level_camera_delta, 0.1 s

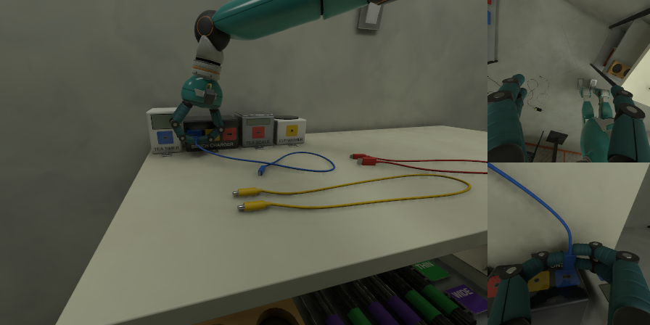R -115 122 477, -23 97 0, -90 -21 -39, 9, tips 0 -13 129, 12 11 129, -12 14 130. L -502 -181 84, 0 100 0, 83 0 56, 126, tips 0 75 145, 12 -74 147, -12 -74 147. Base. Head -34 20. Camera 155, 0 34 94, 100 0 0

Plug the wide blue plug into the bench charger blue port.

R499500504500500500491t500513491i500491496m500489495 L500500500 B500500500
